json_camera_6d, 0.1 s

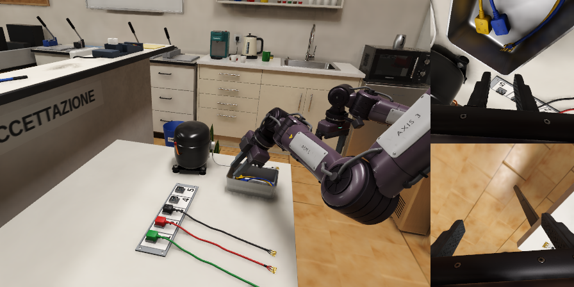R 395 34 982, -5 90 43, -88 17 -45, 110. L 67 80 889, -55 68 48, 15 65 -74, 32. Camera 537, 5 -90 -43
{"right": {"position": [0.395, 0.034, 0.982], "rotation": [0.481, 0.394, -0.783, -0.876, 0.170, -0.452], "gripper": 0.110}, "left": {"position": [0.067, 0.080, 0.889], "rotation": [0.820, 0.333, 0.466, 0.155, 0.655, -0.740], "gripper": 0.032}}

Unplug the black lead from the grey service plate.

{"right": {"position": [0.395, 0.034, 0.982], "rotation": [0.481, 0.394, -0.783, -0.876, 0.171, -0.452], "gripper": 0.110}, "left": {"position": [0.026, 0.093, 0.864], "rotation": [0.841, 0.387, 0.379, 0.075, 0.610, -0.789], "gripper": 0.040}}
